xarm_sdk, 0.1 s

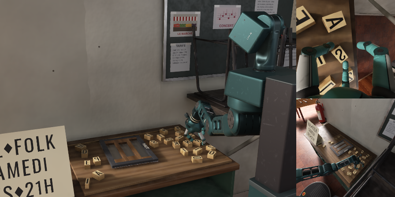R 700 -279 47, 19 -46 -87, -63 -73 25, 69, tips 0 -42 153, 37 21 152, -37 21 152. Base. Camera -656 742 765, 85 -44 -28, -45 -89 1
arm.set_servo_cartesian([700.0, -279.3, 47.4, 163.9, -25.6, -33.6])
arm.set_gripper_position(395)
arm.move_thumb(0.0, -42.4, 152.7)
arm.move_index(37.0, 21.4, 152.5)
arm.move_middle(-37.0, 21.4, 152.5)
base.move(0.0, 0.0, 0.0)

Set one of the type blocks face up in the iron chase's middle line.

arm.set_servo_cartesian([700.2, -279.5, 45.7, 163.9, -25.7, -33.6])
arm.set_gripper_position(281)
arm.move_thumb(0.0, -30.4, 152.7)
arm.move_index(27.0, 15.4, 152.5)
arm.move_middle(-27.0, 15.4, 152.5)
